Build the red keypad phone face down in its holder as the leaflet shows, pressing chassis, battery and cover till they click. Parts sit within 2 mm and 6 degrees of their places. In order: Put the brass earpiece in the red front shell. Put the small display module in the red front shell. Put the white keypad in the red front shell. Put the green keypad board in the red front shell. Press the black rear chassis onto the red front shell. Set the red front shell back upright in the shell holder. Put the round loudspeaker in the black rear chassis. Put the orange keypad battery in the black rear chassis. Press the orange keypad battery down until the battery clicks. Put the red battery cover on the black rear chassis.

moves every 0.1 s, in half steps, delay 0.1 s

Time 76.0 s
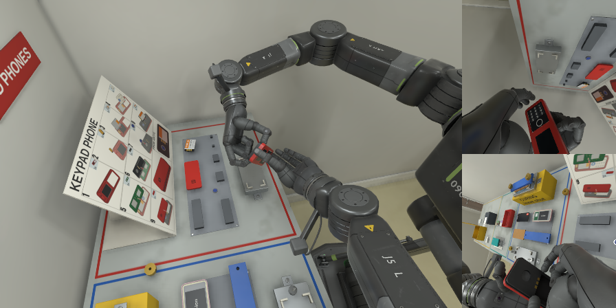C548 R514602339572515432439560448025t517519607i517574607m506545563r490543556l478541551e566575418 L517603338428484568468421447096t515524616i521382617m504381618r487382614l473390598e549565221

Ll499496496
L504498497
L513500488
L522502478
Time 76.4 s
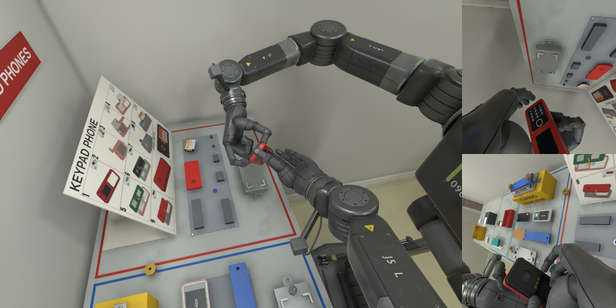C548 R514602339572515432439560448025t517519607i517574607m506545563r490543556l478541551e566575418 L517603338428484568468421447096t515524616i521383617m504381618r487381614l472387596e549565221

L519496467
L508486457
L507476438
R503498499501500503500 L507468420
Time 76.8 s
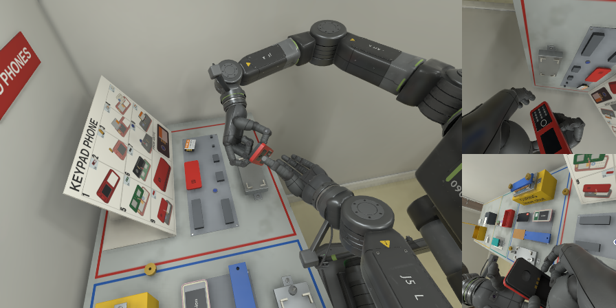C548 R514602339572515432439560448025t517519607i517574607m506545563r490543556l478541551e566575418 L520603333428484568468421447096t515524616i521383617m504381618r487381614l473387596e551564214

R502498501510500512500 L508464405
R503500504520500522500 L508462401
R503506508524500528500 L509462402
R503512513526500529500 L508466410
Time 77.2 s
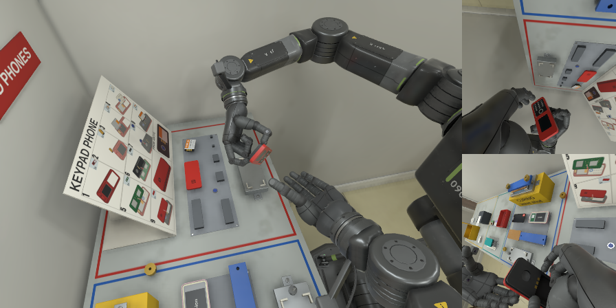C548 R514603340570526434434559453025t517519607i517574607m506545563r490543556l478541551e567573419 L521595312428484568468421447096t515524616i521383617m504381618r487381614l473387596e564557197

R502518519526498529500 L506470422
R502522523524498528500 L505476437
R501528525525500526500 L503482454
R502532528527500527500 L502486470
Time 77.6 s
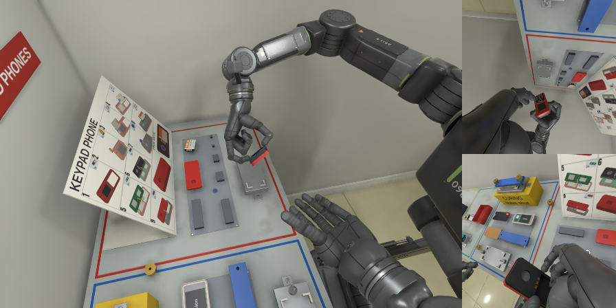C548 R514608344562552442423551463025t517519607i517574607m506545563r490543556l478541551e571569422 L522589295429483568468421447096t515525616i521383617m504381618r487381614l473387596e581550185

R503534530526500529500e524486514 L502492483
R503534530524498528500e526486515
R503534530524498528500
R502534528526500529500
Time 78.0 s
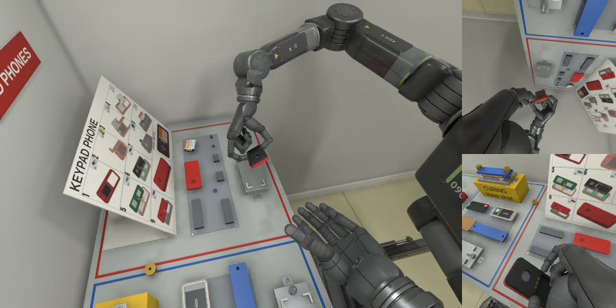C548 R514617351550574454413540471025t517519607i517574607m506545563r490543556l478541551e576567425 L522587291428483568468421447096t515525616i521383617m504381618r487381614l473387596e585548183

R503538526527500527500
R503540524525500526500
R503540524524500528500
R503540520526500529500
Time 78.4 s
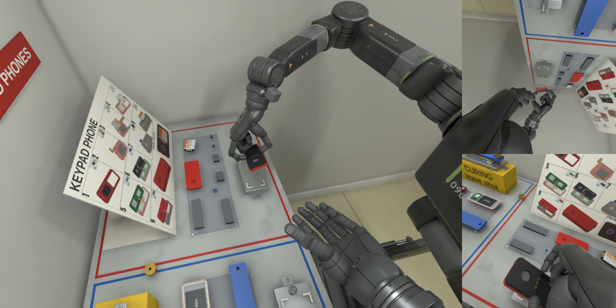C548 R513626358533590470406527478025t517519607i517574607m506545563r490543556l478541551e581567428 L522587291428484568468421447096t515525616i521383617m504381618r487381614l473387596e585548183

R504540513527498527500
R504538509527498527500
R504536504525500526500
R503534499520500523500t499512496i501489497
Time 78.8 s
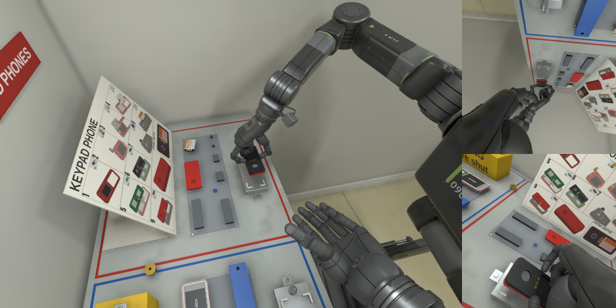C548 R513636362513599489403511480025t517519607i517574607m506545563r490543556l478541551e583568429 L522587291428484568468421447096t515525616i521383617m504381618r487381614l473387596e585548183

R501532498512498515500
R503530499e491504495
R503524499
R500516500
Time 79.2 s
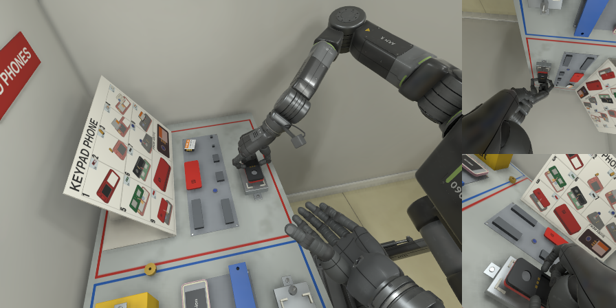C548 R513644362502600499402502480025t516520607i516575608m506545563r490543556l478541551e581570429 L522587291428484568468421447096t515525616i521383617m504381618r487381614l473387596e585548183

hold
hold
R501498498
hold
hold
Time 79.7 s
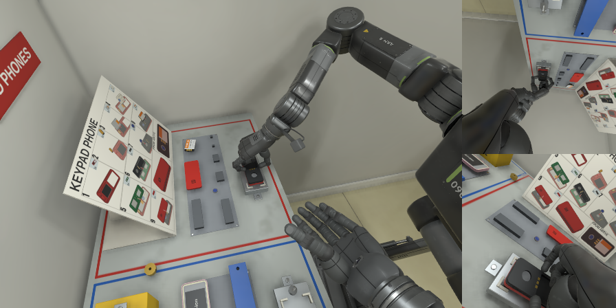C548 R513646362502600499402502480024t516520607i516575608m506545563r490543556l478541551e580571428 L522587291428484568468421447096t515525616i521383617m504381618r487381614l473387596e585548183

hold
R500496500
R499498502t501511497i502487495 L502500501
hold
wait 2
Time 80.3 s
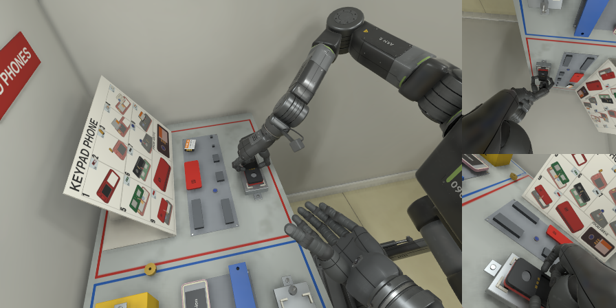C548 R513646363502600499402502480025t516520607i516574608m506545563r490543556l478541551e580571428 L522588291428484568468421447096t515525616i521383617m504381618r487381614l473387596e585548183

R503500499496502503500 L501498498
R503502499496502504500
R503504499
R503504499
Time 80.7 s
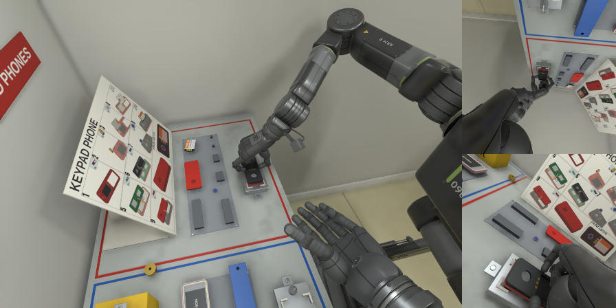C548 R513647363500600497402500481025t516519607i516574608m506545563r490543556l478541551e581572429 L522588291428484568468421447096t515525616i521383617m504381618r487381614l473387596e585548183

R501504498
R501504498
R501502498
R503502499
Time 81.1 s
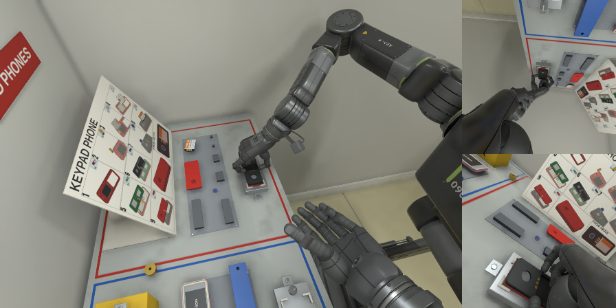C548 R513648362500600497402500481025t516519607i516574608m506545563r490543556l478541551e581573429 L522588291428484568468421447096t515525616i521383617m504381618r487381614l473387596e585548183

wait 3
Rt500506498i501494498
R500500500t499500500i500499500
Rt499499500i500501500
Rt500498500i500502500
Rt500497501i500503500
Ri499503500
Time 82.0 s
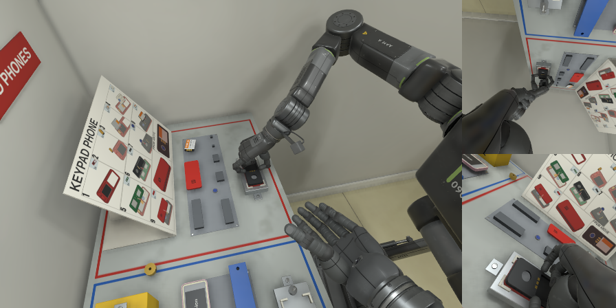C548 R513649362500600497402499481026t516518607i516575608m506545563r490543556l478541551e581573429 L522588291428484568468421447096t515525616i521383617m504381618r487381614l473387596e585548183

Rt500498500i499503499m500499505r500498503l501498502
Rm500500506r500498506l500498505
Rm500500506r500499505
Rm500500506r500500503
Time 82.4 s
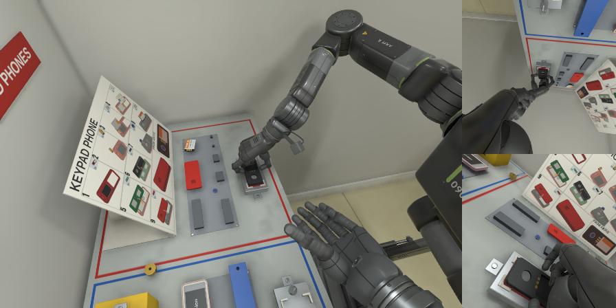C548 R513649363500600497402500481030t516516607i516578608m506544567r490541559l479540553e581573429 L522588291428484568468421447096t515525616i521383617m504381618r487381614l473387596e585548183

Rm500499505r500500502l501500502
Rm500499504r500500502
Rr500500502l501500502e502510501
Rr500500502
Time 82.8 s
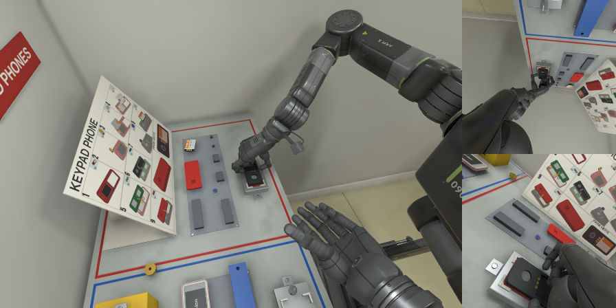C548 R513649363500600497402500481030t516516607i516579607m506543573r490541562l479539556e581573429 L522588291428484568468421447096t515525616i521383617m504381618r487381614l473387596e585548183

R503496499r500500502l500500502
Rr500500502l500500502
R501492498
R500488500r500499501
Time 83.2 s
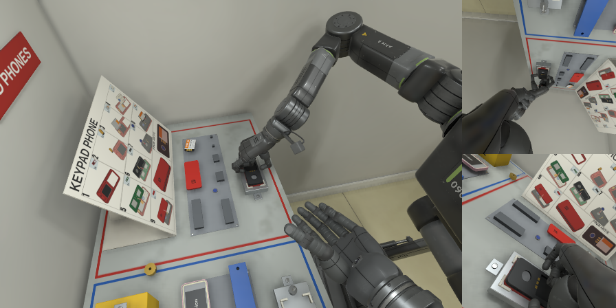C548 R513649362500600497402500481030t516516607i516579607m506543574r490541565l479539559e581574429 L522588291428484568468421447096t515525616i521383617m504381618r487381614l473387596e585548183

R500486500
R501482498
R503484499
hold
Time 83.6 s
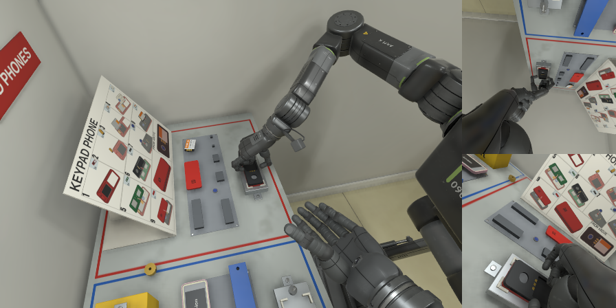C548 R513646362500600497402499481030t516516607i516579607m506543574r490540566l479539559e582573430 L522588291428484568468421447096t515525616i521383617m504381618r487381614l473387596e585548183

hold
hold
R486490493t501505499i501494500
R467484486t501511499i501489500
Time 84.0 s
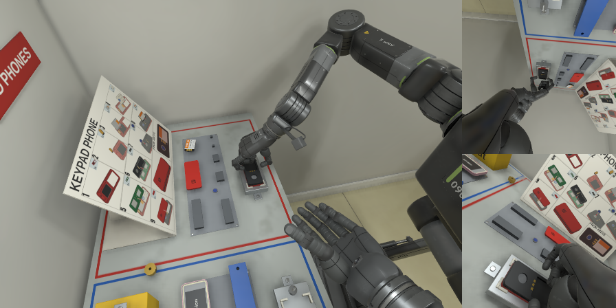C548 R513645362500600497402500481030t516516607i516579607m506543574r490540566l479539559e582573430 L522588291428484568468421447096t515525616i521383617m504381618r487381614l473387596e585548183

R442486473502500501500t501512499i501488500
R421492465t500507499i500498499
R411500459503500499500t501511496i502490495m500500498r500501498l500500498
R414508461t500496500i500497500m500500501r500500501l501500500
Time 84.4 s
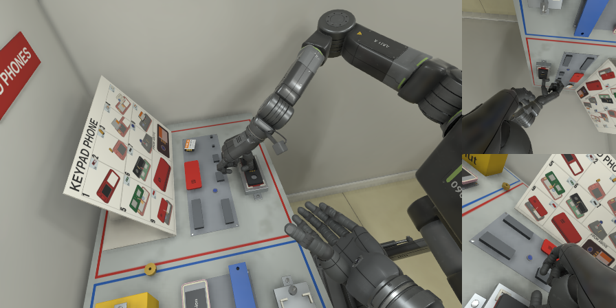C548 R501643357500600497402499481014t517527606i517568607m506543574r490540566l479539559e572571423 L522588291428484568468421447096t515525616i521383617m504381618r487381614l473387596e585548183

R429518468502500501500t500498501m500500501r500500501l500500501
R451530477t500497502
R475532487503500504500t500502501
R490528497t500506498i501493498m500500499r500500499l500500499
